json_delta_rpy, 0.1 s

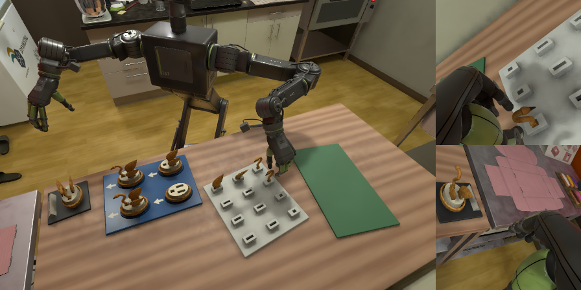R 493 -267 197, 1 0 -100, 100 -8 1, 96, tips 15 -12 123, 21 106 124, 4 106 125, -13 107 122, -28 104 102. L 394 494 91, 1 0 -100, -68 -73 0, 12, tips 15 -27 125, 15 -66 125, 7 -43 74, -10 -40 66, -21 -39 59. Base. Camera 912 444 728, -65 -19 -73, -30 95 2

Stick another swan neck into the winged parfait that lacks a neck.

{"left": {"position": {"x": 0.3, "y": 0.0, "z": -2.5}, "rotation": {"roll": 0.0, "pitch": 0.2, "yaw": 0.0}}}
